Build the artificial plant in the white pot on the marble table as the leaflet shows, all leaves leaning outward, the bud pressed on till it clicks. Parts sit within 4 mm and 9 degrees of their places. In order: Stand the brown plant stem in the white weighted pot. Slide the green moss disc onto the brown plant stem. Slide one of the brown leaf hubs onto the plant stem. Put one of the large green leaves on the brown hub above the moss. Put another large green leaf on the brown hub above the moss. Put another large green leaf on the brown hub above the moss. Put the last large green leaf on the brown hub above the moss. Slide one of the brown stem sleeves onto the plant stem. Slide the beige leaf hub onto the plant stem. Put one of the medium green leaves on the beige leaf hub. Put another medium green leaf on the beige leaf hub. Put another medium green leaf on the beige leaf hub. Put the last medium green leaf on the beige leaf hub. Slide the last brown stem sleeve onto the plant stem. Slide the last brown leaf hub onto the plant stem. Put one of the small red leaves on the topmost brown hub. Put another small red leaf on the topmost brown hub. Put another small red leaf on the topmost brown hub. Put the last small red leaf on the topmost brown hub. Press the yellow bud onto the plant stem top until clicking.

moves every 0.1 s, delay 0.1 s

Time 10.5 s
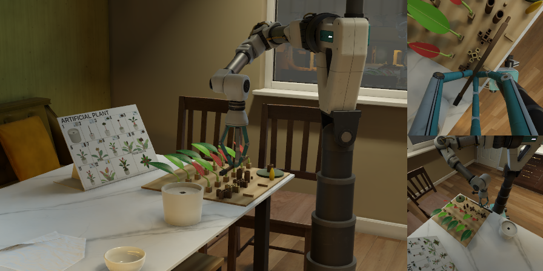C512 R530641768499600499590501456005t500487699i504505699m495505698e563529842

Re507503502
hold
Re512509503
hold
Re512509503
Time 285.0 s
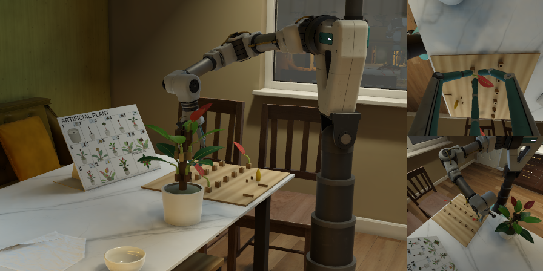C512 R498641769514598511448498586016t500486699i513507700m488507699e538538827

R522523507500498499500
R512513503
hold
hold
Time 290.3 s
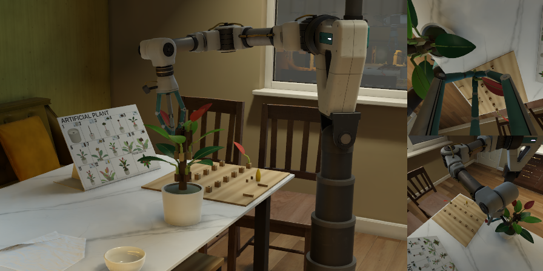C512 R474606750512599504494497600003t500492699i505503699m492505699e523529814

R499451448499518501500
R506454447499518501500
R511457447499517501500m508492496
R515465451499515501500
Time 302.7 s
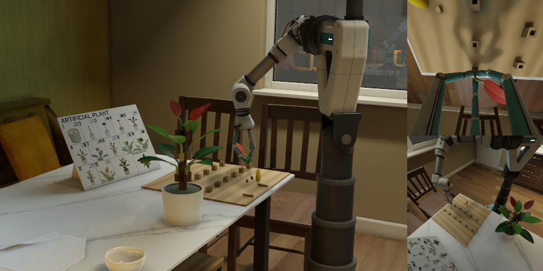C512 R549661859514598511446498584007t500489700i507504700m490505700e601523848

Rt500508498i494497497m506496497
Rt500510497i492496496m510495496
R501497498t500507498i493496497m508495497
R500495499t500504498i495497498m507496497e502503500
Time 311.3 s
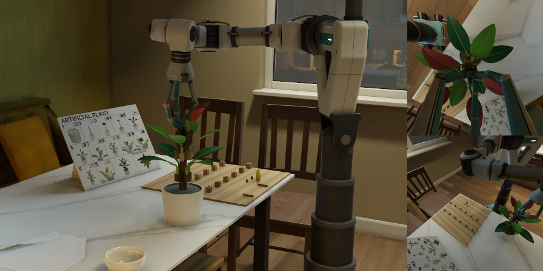C512 R481592707495599510404493528002t500493699i504503699m492505699e506527785

hold
Rt500503499i499499499m504497498
Rt500499500i500500501m500500501
Ri501500500m499500500
Rt500498500i501501500m498501500
Rt500498500i502501499m498501499
Rt500497500i503502500m498501500
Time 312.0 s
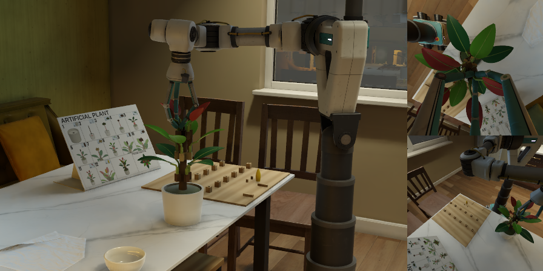C512 R481592707495599510404493528006t500491699i506504699m490506699e506527785

hold
Ri503502500
R501499499500499500500t500499500i503501500
R501499499501496500500t500499501i503501501
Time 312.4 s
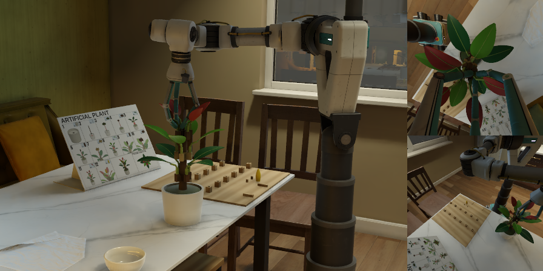C512 R481592707495599510404493528012t500488699i509506699m488507700e506527785

R502498499501493500500t500498501
R502498498502491500500
R502498498502490500500i501500500
R502499499502490500500
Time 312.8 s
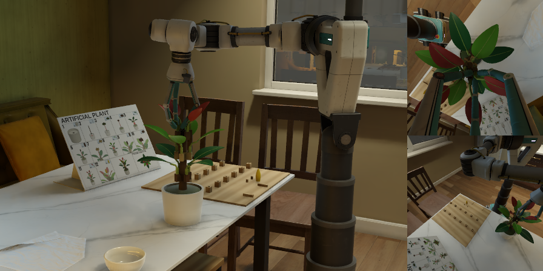C512 R482592707495599511402493521014t500486700i511507700m488507700e506527784

R502499499502490500500
R502498499502490500500
R502498499502490500500
R502498499502489500500
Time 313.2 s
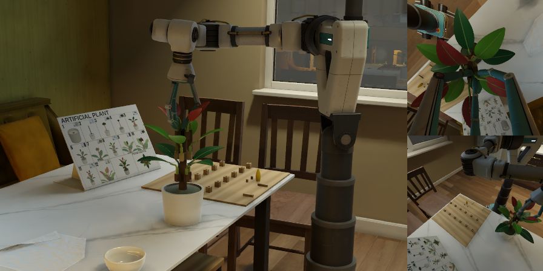C512 R482592707494599512401492510015t500486700i512507700m488507700e506526784

R502499499502490500500
R502499499502490500500
R502498499502492500500
R502496498501494500500
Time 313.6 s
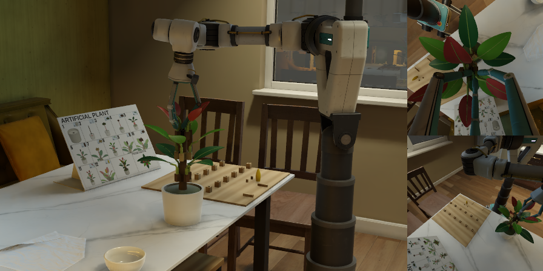C512 R482592707492599514400492498015t500486700i512507700m488507700e505526783

R504492498501496500500
R506488497e500484501
R508481496e501479500
R510475494e501473500
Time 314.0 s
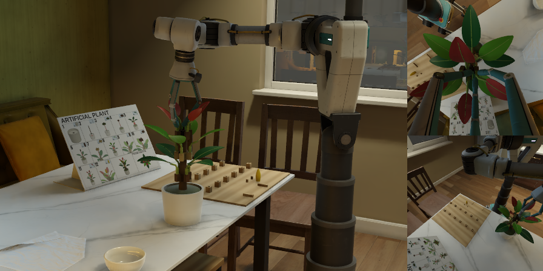C512 R483589707491599515401493492015t500486700i512507700m488507700e505521783

R510476494e501478500
hold
hold
R502498498
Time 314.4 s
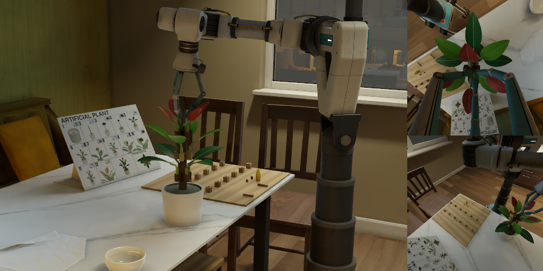C512 R485583705491599514401492492015t500486700i512507700m488507700e505516782

hold
hold
R501499499
hold
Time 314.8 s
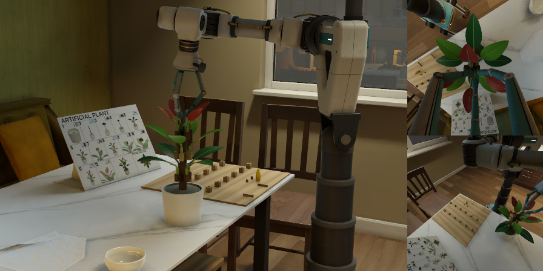C512 R485583705491599515401493492015t500486700i512507700m488507700e505515782

R504491499t500495500i504503500m495502500
R510475497t500493500i506504500m493503500e503480503
R515463502m494503500e506471507
R518462512
R519471528
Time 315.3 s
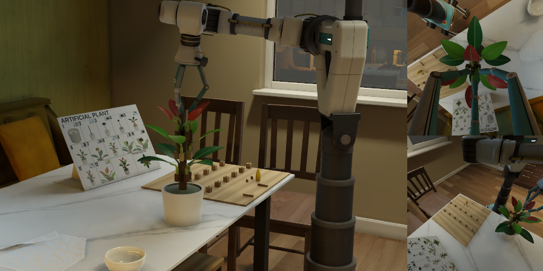C512 R488575705491599514401492492028t500479700i518510700m482510700e507508783

R518483544
R518495556500501499500
R518505561499502500500
R518513562499506500500
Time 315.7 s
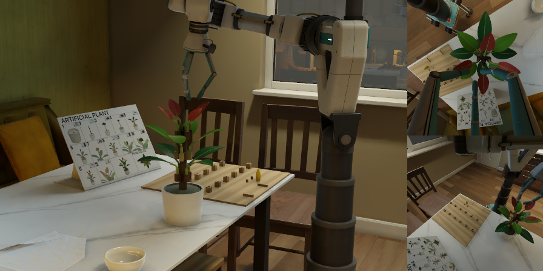C512 R493569718491599514401492492029t500479700i518511700m482510700e512507795

R519519561498512500500
R521524559498517500500
R523527558497520501500
R526529556497521501500
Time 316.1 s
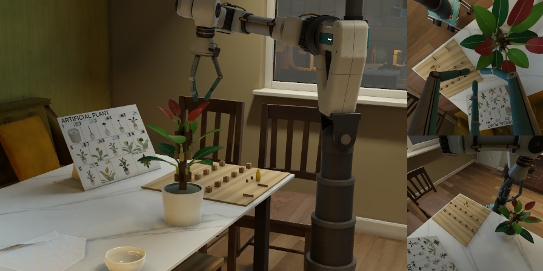C512 R500577742493599512401492506029t500479700i518511700m482510700e529515820

R528531554497521501500
R530533552497521501500
R531534549497521501500
R533536548497521500500
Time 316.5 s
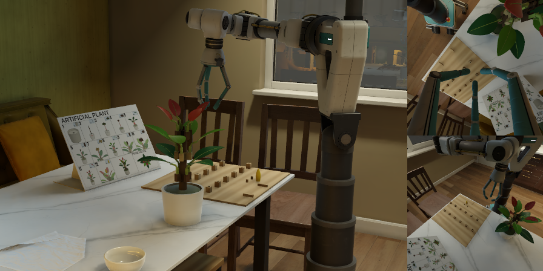C512 R508586758494599510404491528029t500479700i518511700m482510700e544520833

R535537546497521500500
R536538544497521500500
R537539541497520500500
R538540540497520500500
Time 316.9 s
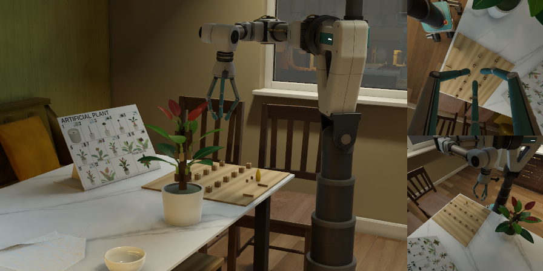C512 R519599775496600507414493551029t500479700i518511700m482510700e569524844

R539541538498520500500
R539541537498521500500e570496505
R539542535498521500500e566496501
R539544535497521500500e561494497
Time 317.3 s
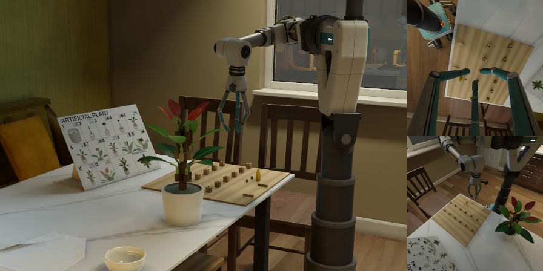C512 R533616790498600505431495573029t500479700i518511700m482510700e598523848

R539545534497521500500e552492494
R538547533498521499500e545492495
R536549532498521499500
R532548530498520499500
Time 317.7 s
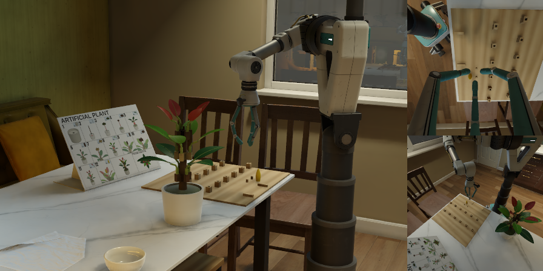C512 R546632802499600502451498587029t500479700i518511700m482510700e613521847

R528546527498517499500
R522539522499512500500e506502498
R516532516500507500500
R509521510
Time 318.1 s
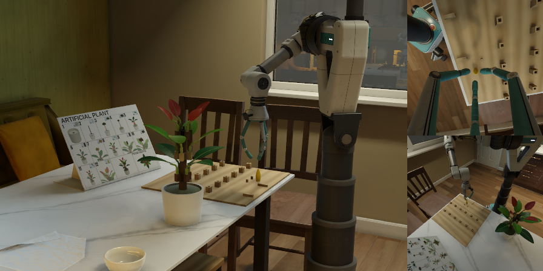C512 R555646810500600500468500595029t500479700i518511700m482510700e616520846

R504511504
hold
hold
hold
